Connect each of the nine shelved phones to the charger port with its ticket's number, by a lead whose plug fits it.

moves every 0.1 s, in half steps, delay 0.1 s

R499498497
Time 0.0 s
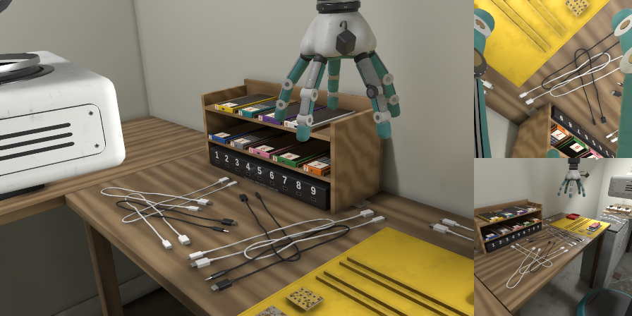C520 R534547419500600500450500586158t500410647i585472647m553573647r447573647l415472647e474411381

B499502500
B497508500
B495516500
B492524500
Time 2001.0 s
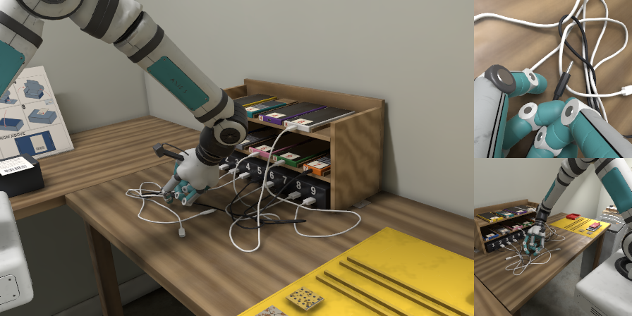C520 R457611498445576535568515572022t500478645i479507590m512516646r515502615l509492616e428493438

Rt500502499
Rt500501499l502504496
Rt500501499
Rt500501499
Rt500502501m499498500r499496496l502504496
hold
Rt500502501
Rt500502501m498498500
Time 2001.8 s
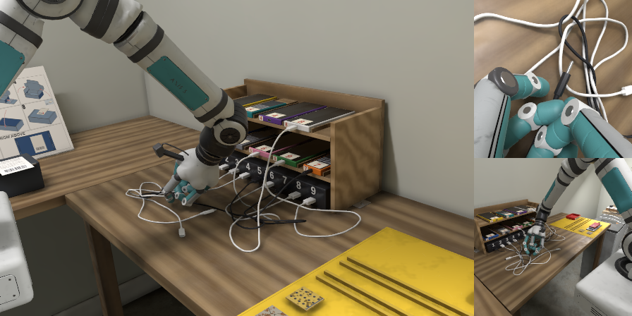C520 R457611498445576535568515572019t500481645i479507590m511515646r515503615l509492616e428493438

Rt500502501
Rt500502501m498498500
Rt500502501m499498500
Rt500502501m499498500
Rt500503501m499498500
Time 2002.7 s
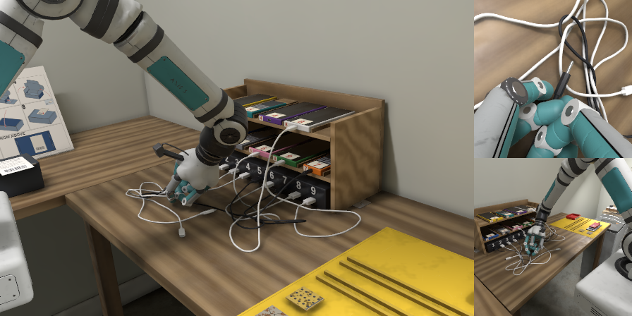C520 R457611498445576535568515572011t500488647i479507591m508511646r515503615l509492616e428493438

Rt500507497m498498500
Rt500506497
Rt500506497m499497500
Rm499496499
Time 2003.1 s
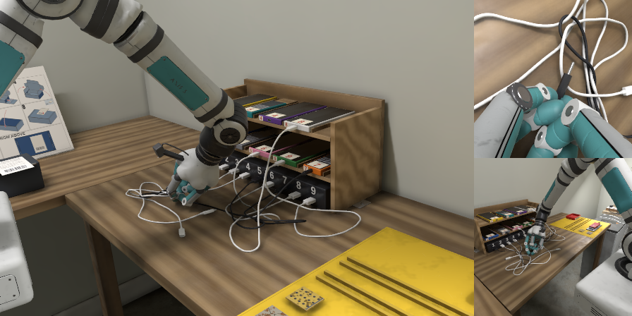C520 R457611498445576535568515572007t500494645i479507590m507511648r515503615l509493616e428493438

Rm499495498
Rl502504496
Rt500503498
Rt500502498
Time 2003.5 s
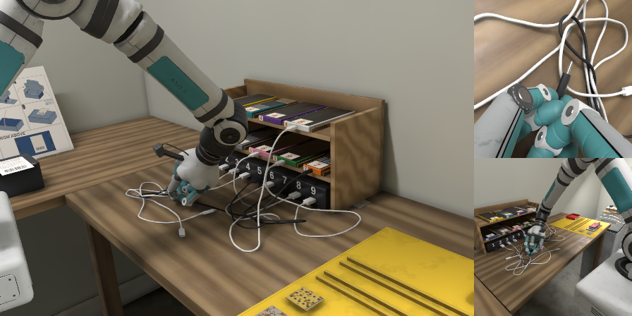C520 R457611498445576535568515572006t500495644i479507590m507511648r515503615l509493616e428493438

Rt500502499
Rt500502499
hold
hold
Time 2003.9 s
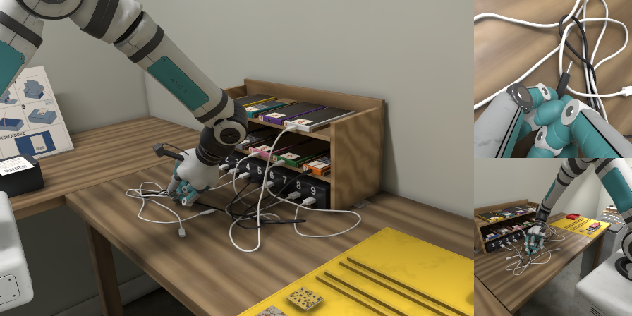C520 R457611498445576535568515572007t500494645i479507590m507510648r515503615l509493617e428493438

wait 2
R499496497
R499490497
R499484497
R503476495500510500500
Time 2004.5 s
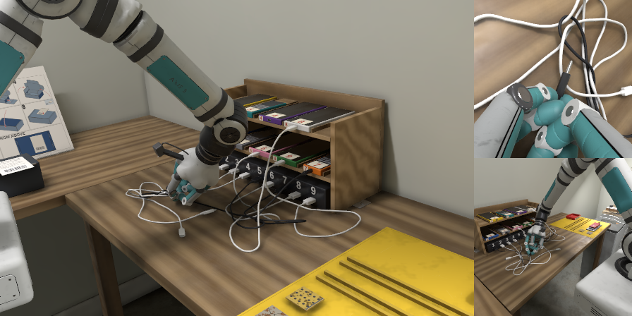C520 R457610498445576535568515572007t500494645i479507590m507510648r515503615l509493617e427492438

R507472495500520500500
R508470493499528497500
R509470491499534497500
R509470491498536499500
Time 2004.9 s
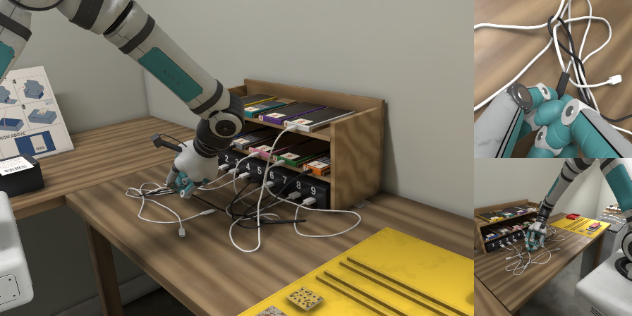C520 R459605497451577541577515562007t500494645i479507590m507510648r515503615l509493617e423488435

R508470493498536499500
R509470496499536497500
R511468497499536497500
R512468500499536497500
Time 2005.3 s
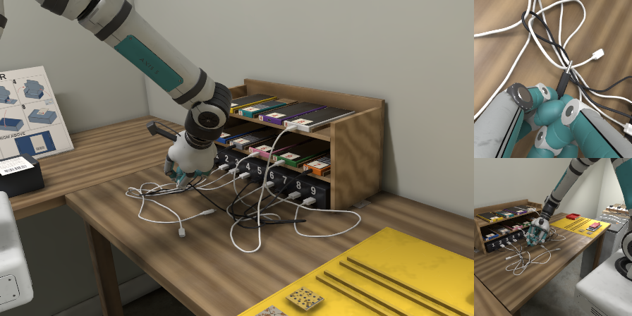C520 R462597497467578553592514536007t500494645i479507590m507510648r515503615l509493617e413481427

R514468503499536497500
R515466506499536497500
R514466508500536496500
R516466509500536496500
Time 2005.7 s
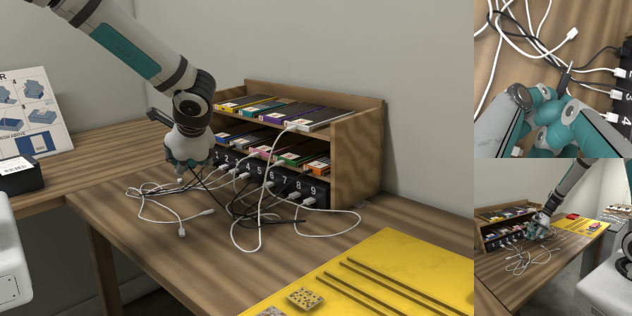C520 R466591498485579559599513508007t500494645i479507590m507510648r515503615l509493617e404477423

R516466509500536496500
R515466506500536496500
R515466506499538497500
R516466509499538497500
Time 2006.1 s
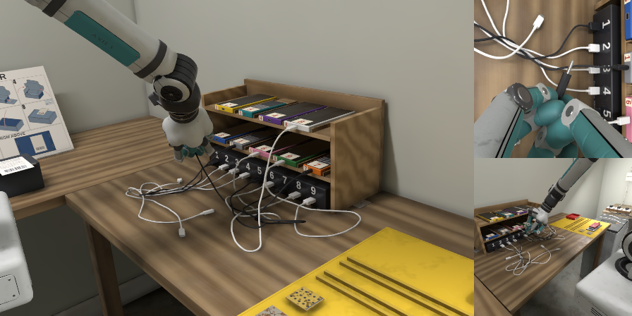C520 R469584500502579561598510484007t500494645i479507590m507510648r515503615l509493617e397475421

R514468508497534496500
R510472506499528497500
R509480505499520497500
R503488502499510497500
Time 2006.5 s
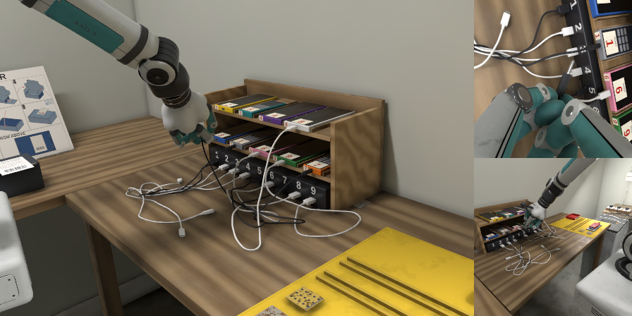C520 R473578502519580557591508460007t500494645i479507590m507510648r515503615l509493617e390473418

R501494498500504500500
hold
hold
R502496501500506500500
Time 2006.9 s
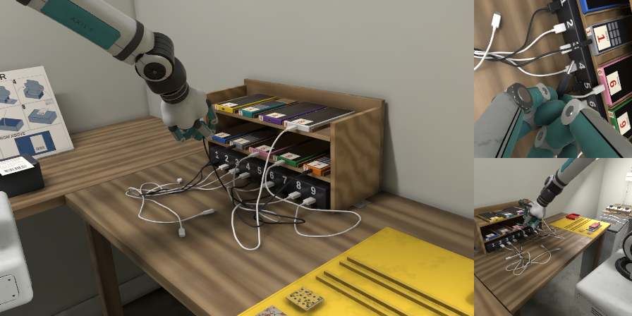C520 R474576503522580556589507455007t500494645i479507590m507510648r515503615l509493617e389473417

R505490507498516499500
R508484514497526501500
R511480517497532501500
R511478517497532501500
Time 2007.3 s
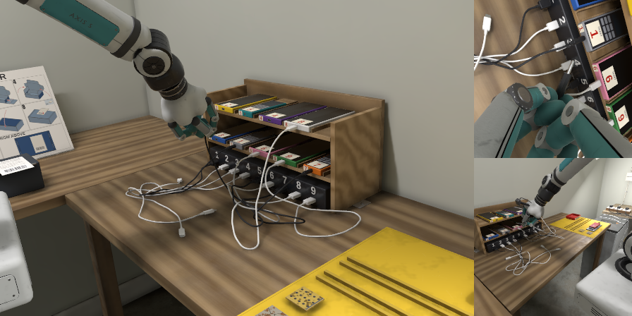C520 R475575504528581552583507445007t500494645i479507590m508510648r515503615l509493617e388473418

R511478517499532502500
R511478517499534502500
R513478518497534501500
R513478518497534501500
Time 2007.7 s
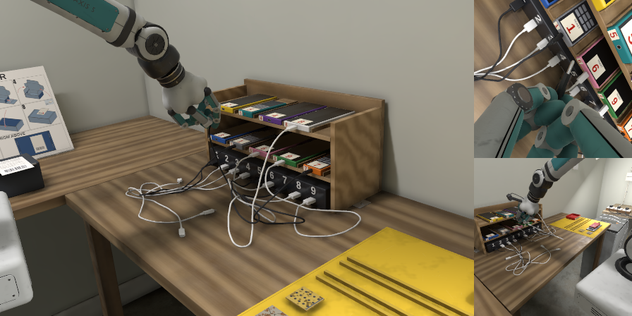C520 R478571509539582542567506426007t500494645i479507590m508510648r515503615l509493617e388473419

R513480518499536502500
R517484519498536503500
R523490517495534504500
R523498515495530504500
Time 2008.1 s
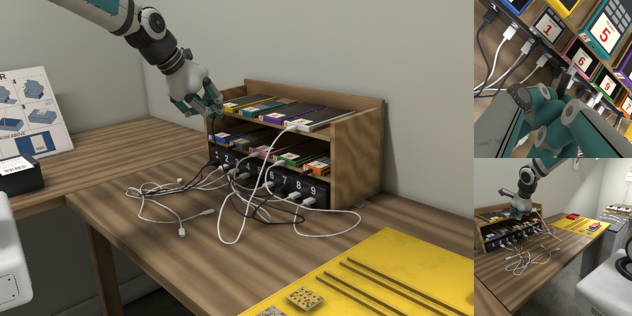C520 R482567514547584527543505410007t500494645i479507590m508510648r515503615l509493617e392475426

R524504514496524507500
R518508508497516505500
R513514501499510502500
R506514497
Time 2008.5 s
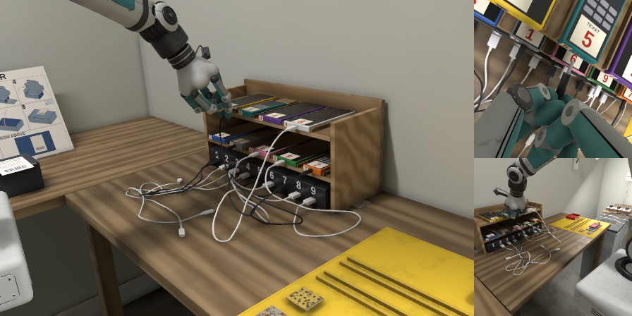C520 R487568516547586517528503404007t500494645i479507590m508510648r515503615l509493617e397477433

R505508496
R503504495
hold
hold
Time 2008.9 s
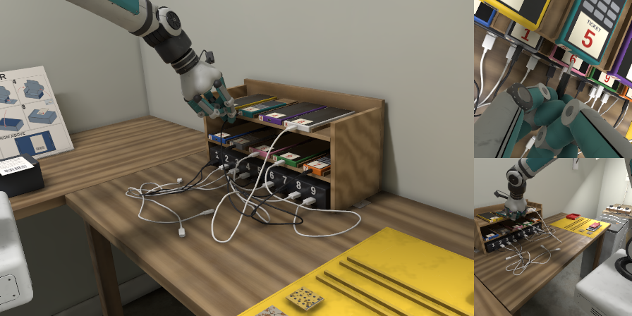C520 R488570516548586516527503404007t500494645i479507590m508510648r515503615l509493617e398477433

hold
R501498498
R503500499
R504500500
R504500500
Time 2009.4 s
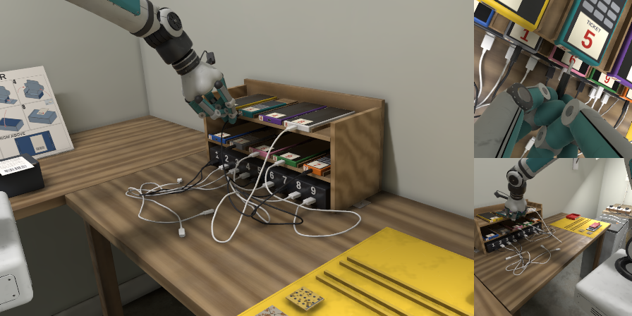C520 R488571516548586516527503404007t500494645i479507590m508510648r515503615l509493617e398478433

hold
R503498499
hold
R501498498
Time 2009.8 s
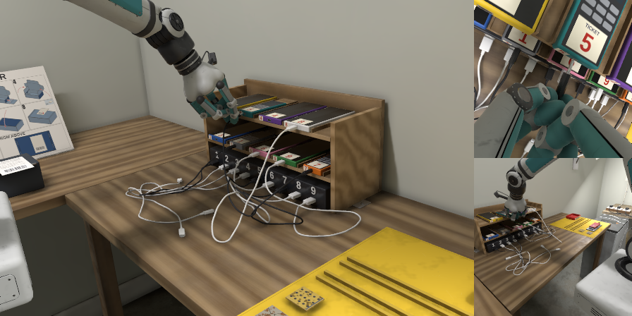C520 R489571517548586517527504404007t500494645i479507590m508510648r515503615l509493617e399478434

R501498498
R503498499
hold
R501498498
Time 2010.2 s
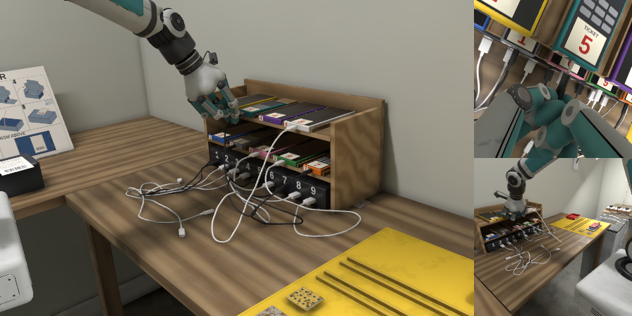C520 R490571517548586516527504404006t500494645i479507591m507510648r515503615l509493617e399478434

hold
R502498501
hold
R501496503
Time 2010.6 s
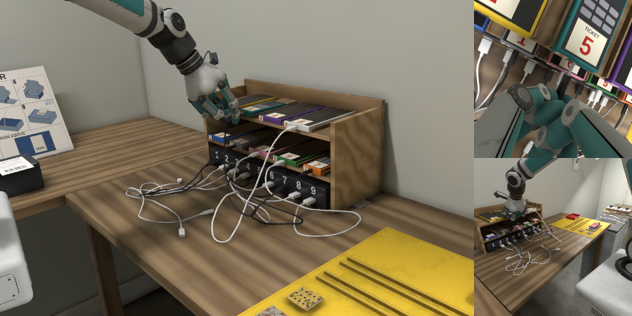C520 R490571517548586516527503404006t500494645i479507590m507510648r515503615l509493617e399478435

hold
R500496500498500499500
hold
hold
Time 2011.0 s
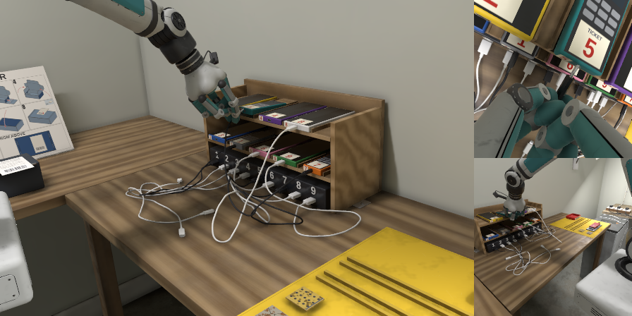C520 R490571518548586516527502404006t500494645i479507590m507510648r515503615l509493617e400478435

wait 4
R499496497
R498496495
hold
hold
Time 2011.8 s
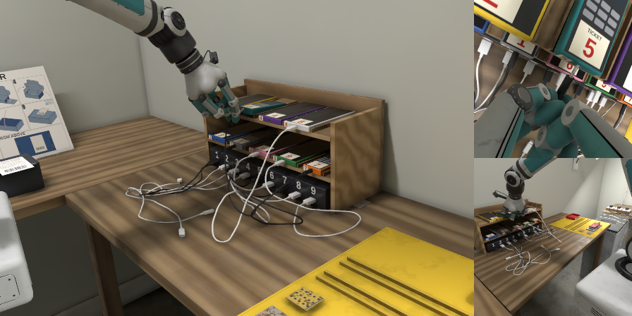C520 R490571518548586516527502404006t500494645i479507590m507510648r515503615l509493617e399478435

hold
hold
R498496499498500503500
R498496499497500505500
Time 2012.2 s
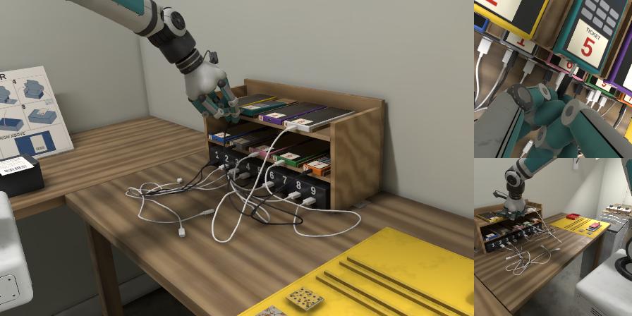C520 R490571517548586516527502404006t500494645i479507590m507510648r515503615l509493617e399478435

R501496498497500505500
R501496498496500507500
R499496497494500506500
R499496497494500506500
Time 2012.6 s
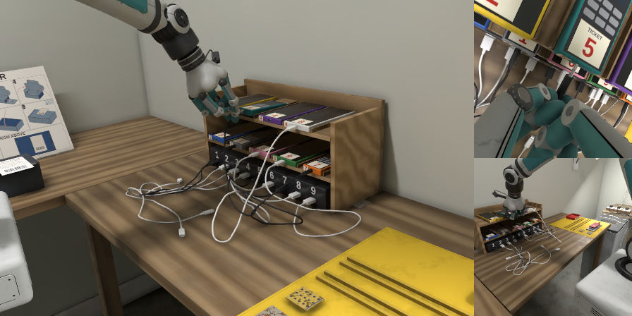C520 R490570518544589513527501404006t500494645i479507590m507510648r515503615l509493617e401479436

R500496500497500505500
R501496498497500505500
R501496498494500506500
R501496498494500506500
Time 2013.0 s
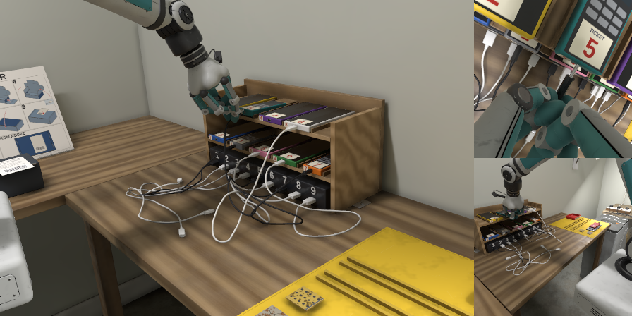C520 R490570518540591510527499404006t500494645i479507590m507510648r515503615l509493617e402480438

R501498498494500506500
R501496498497500505500
hold
R499496497
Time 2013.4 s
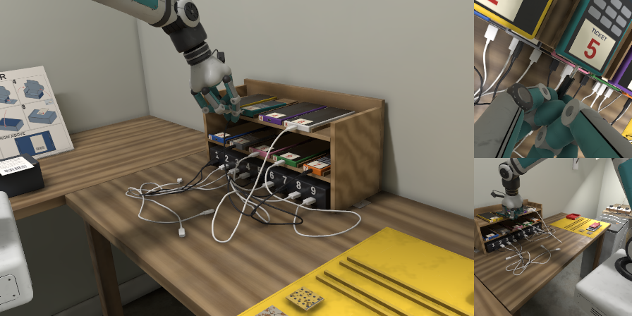C520 R490570518536593506527496404006t500494645i479507591m507510648r515503615l509493617e404481440

hold
hold
hold
hold
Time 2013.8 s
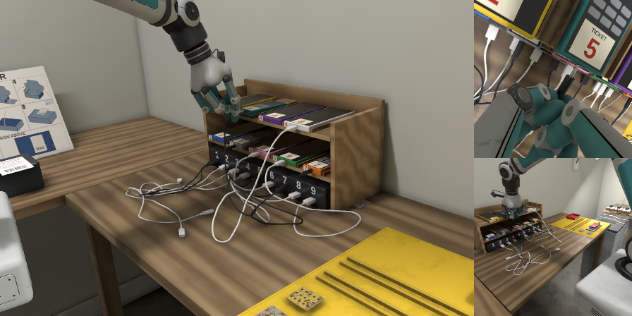C520 R490570518536593506527496404006t500494645i479507591m507510648r515503615l509493617e404481440

R501496498
hold
R499496497
R499496497
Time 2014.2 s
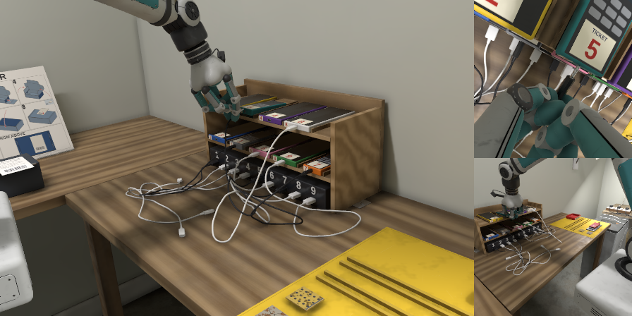C520 R490570518536593506527496404006t500494645i479507591m507510648r515503615l509493617e404481440

R499494497
hold
hold
hold
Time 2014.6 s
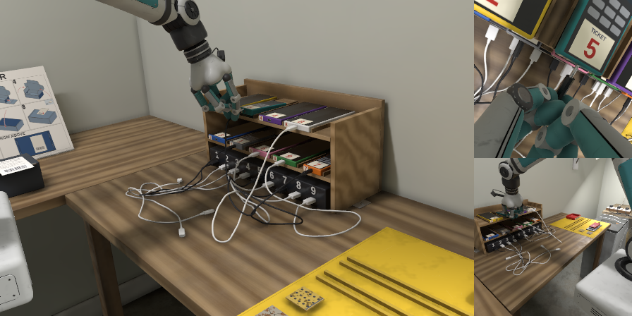C520 R490569518536593506527496404006t500494645i479507591m507510648r515503615l509493617e404481439

R499496497
hold
hold
hold
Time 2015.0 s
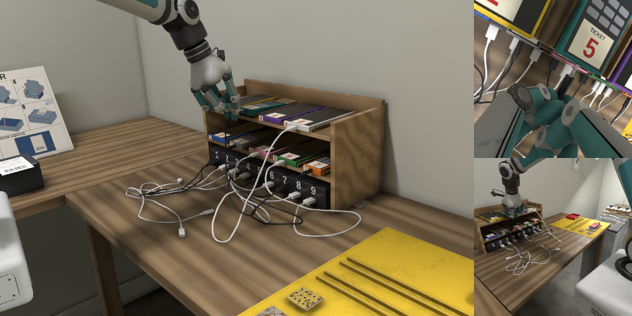C520 R490569517536593506527496404006t500494645i479507591m507510648r515503615l509493617e404481439

R500498500499500502500
hold
R499498497
hold
